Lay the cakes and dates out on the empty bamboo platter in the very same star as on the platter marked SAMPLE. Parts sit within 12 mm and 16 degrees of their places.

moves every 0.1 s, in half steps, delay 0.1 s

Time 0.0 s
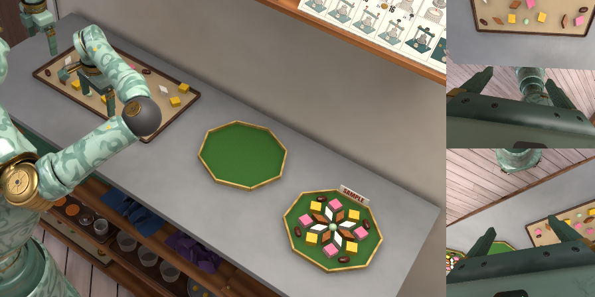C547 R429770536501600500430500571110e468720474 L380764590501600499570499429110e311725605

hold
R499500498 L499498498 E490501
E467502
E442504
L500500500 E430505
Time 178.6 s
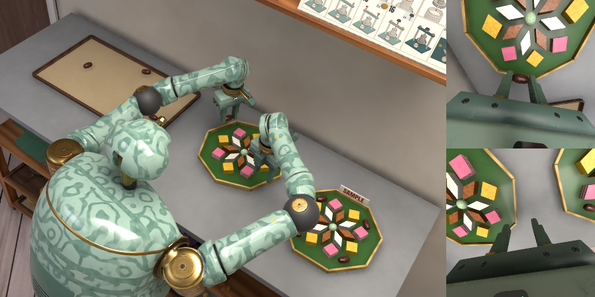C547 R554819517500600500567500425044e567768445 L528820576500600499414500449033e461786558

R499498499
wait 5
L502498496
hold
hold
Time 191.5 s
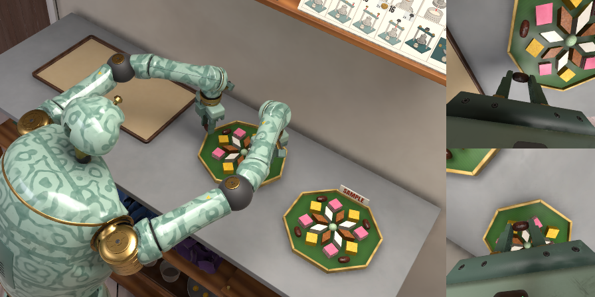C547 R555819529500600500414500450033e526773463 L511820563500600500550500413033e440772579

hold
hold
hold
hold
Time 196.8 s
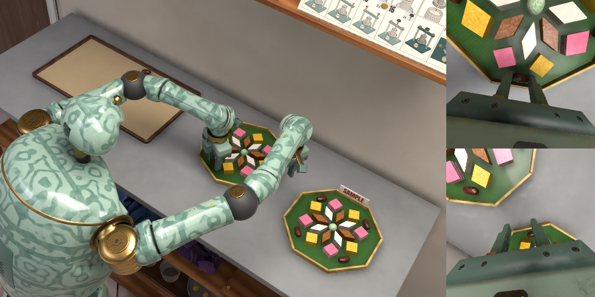C547 R569819516500600500413500450042e530773456 L517837538500600500547500412033e451780567

L498508499502500501508
hold
L498500499500500500500
hold
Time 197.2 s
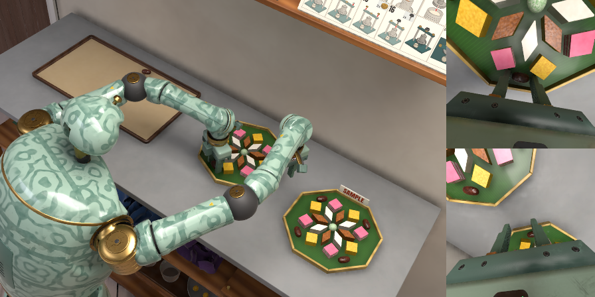C547 R569819516500600500413500450042e530773456 L517838538500600500547500412041e452781567

hold
L498476499
R498498499 L499454502
L496438505
L489434514500496500503
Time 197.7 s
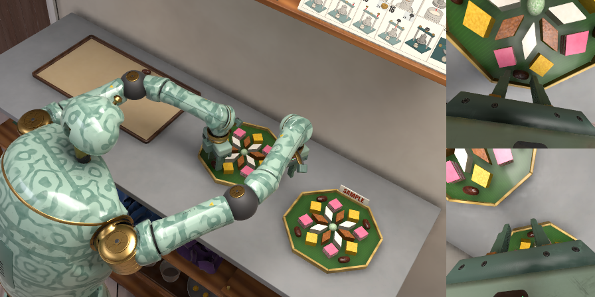C547 R569819516500600500413500450042e530773456 L517833538500600500547500412041e451778567

L474442541500488500500
L457456570500482500500
L445474594500478500500
L438490603500474500500
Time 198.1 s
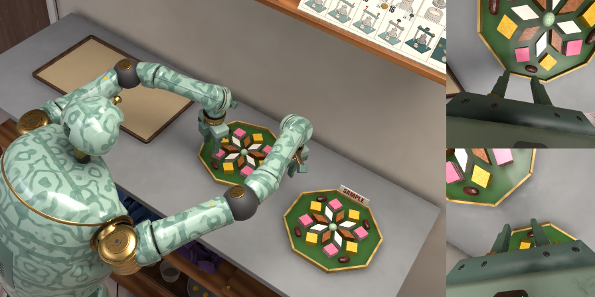C547 R569819516500600500413500450042e530773456 L512821547501600500554500416044e445770573

L436498609500472500500
L434500611499474502500
L433500610500474503500
L433500610502472501500
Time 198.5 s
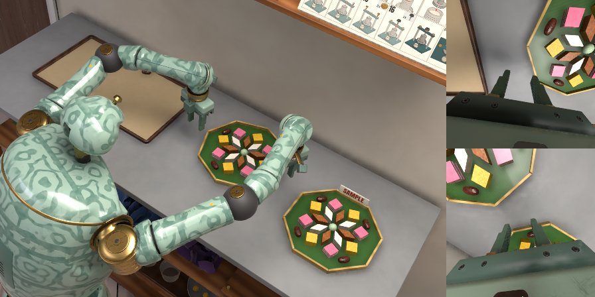C547 R569819516500600500413500450042e530773455 L497820573501600500571499429044e424769590

L434500611500472500500
L434500611499472502500
L434498608500474503500
L433498610502474501500
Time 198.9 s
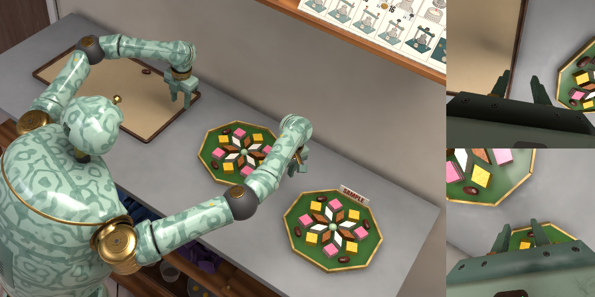C547 R569819516500600500413500450042e530773455 L485820594501600500583499444044e413771596

L434498608501472498500
L436498609500472500500
L436498609502474501500
L435498606502474501500
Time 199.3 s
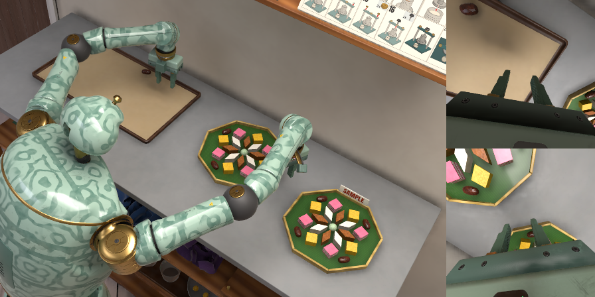C547 R569819516500600500413500450042e530773455 L471820619501600499593499462044e401773600

L435498606502472501500
L438500603502474501500
L448500586502478501500
L462498564503484500500
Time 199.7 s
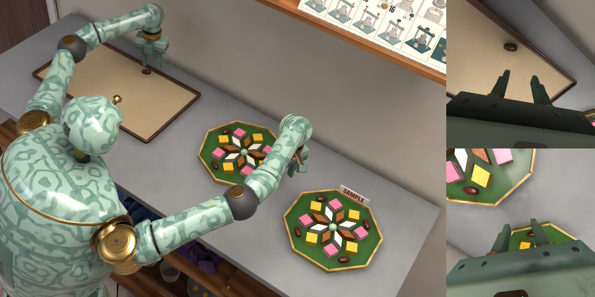C547 R569819516500600500413500450042e530773455 L457820642500600499598500481044e398775601

L479498534503492500500
hold
hold
hold
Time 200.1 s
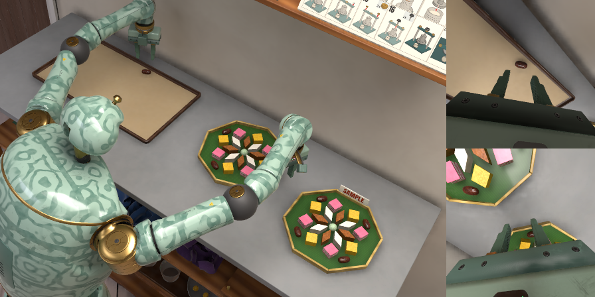C547 R569819516500600500413500450042e530773456 L451820651500600500599500489044e400776601

hold
hold
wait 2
L501498498
hold
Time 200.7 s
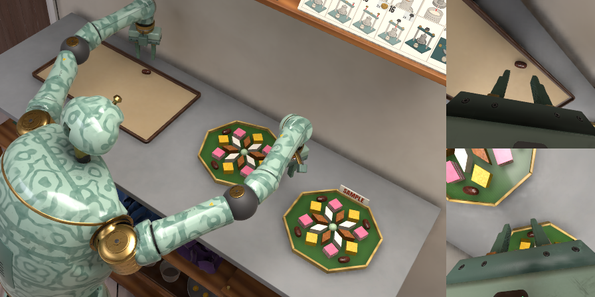C547 R569819516500600500413500450042e530773456 L452820651500600500599500489044e400776601

L500498500
hold
hold
L498530499
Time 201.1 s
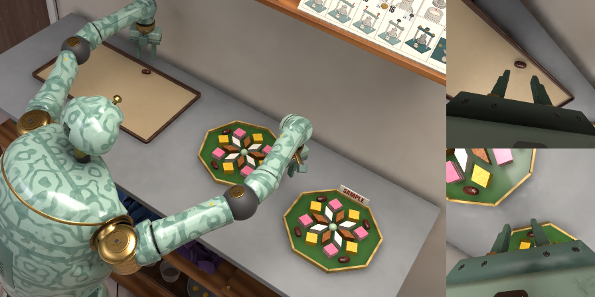C547 R569819516500600500413500450042e530773456 L452820651500600500599500489044e401776601

L499560502500502500500
L498558503
L499538502
L498516499500500500500
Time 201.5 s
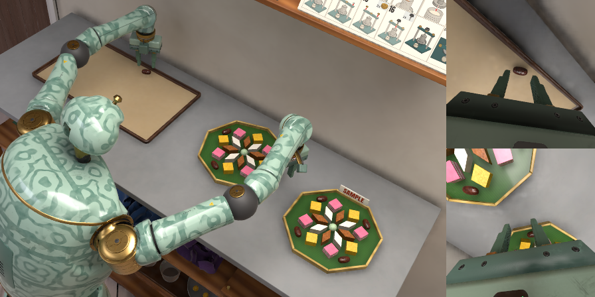C547 R569819516500600500413500450042e530773456 L452831652500600500599500488044e400781602

hold
hold
hold
L498514499500502500500
L498530499
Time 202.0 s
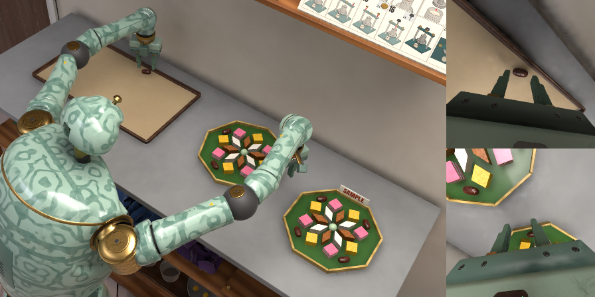C547 R569819516500600500413500450042e530773456 L452833652500600500599500488044e399782602

L498528499
L498516499
L498506499
hold
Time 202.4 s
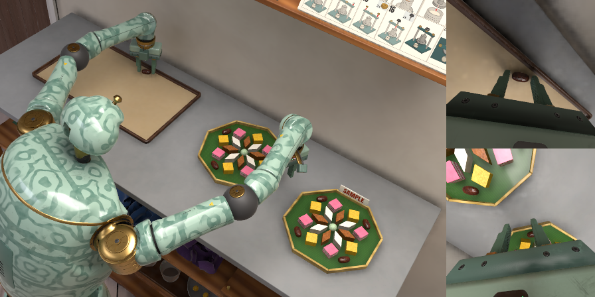C547 R569819516500600500413500450042e530773456 L452838652500600500599500487044e399784603

hold
L500498500500500500497
hold
L500500497500500500497
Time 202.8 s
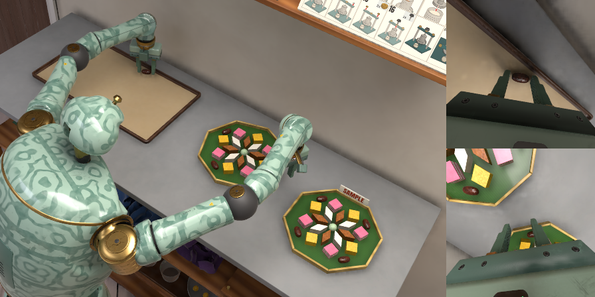C547 R569819516500600500413500450042e530773456 L452838652500600500599500487041e399784603

hold
L498498499500500500497
hold
L500498500501500498497
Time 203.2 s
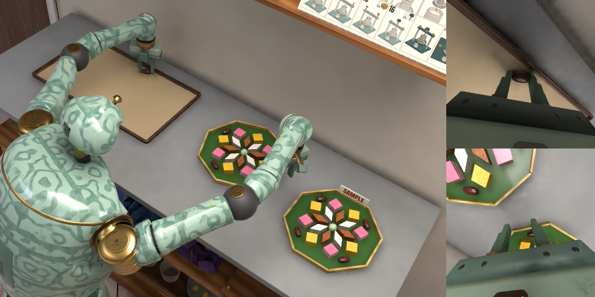C547 R569819516500600500413500450042e530773456 L452838652500600500599500487035e399785603

hold
hold
hold
L498478499500500500497
